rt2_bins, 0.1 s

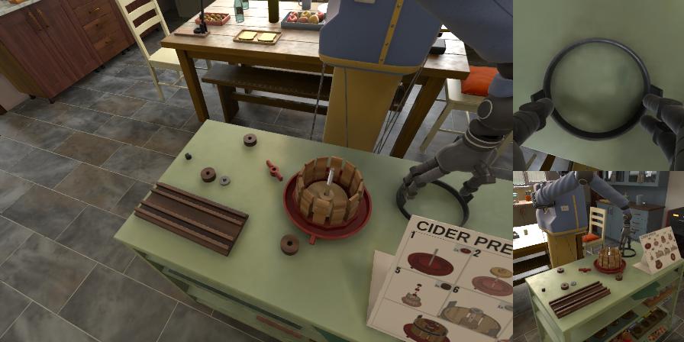R 604 293 65, 0 0 -100, 36 -93 0, 117, tips 0 -71 176, 15 69 178, -15 69 178. Camera 1145 64 652, -55 -34 -77, -43 90 -9

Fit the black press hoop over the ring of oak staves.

0 128 128 125 128 128 128 59 128 128 128 128 128 128 128 128 128
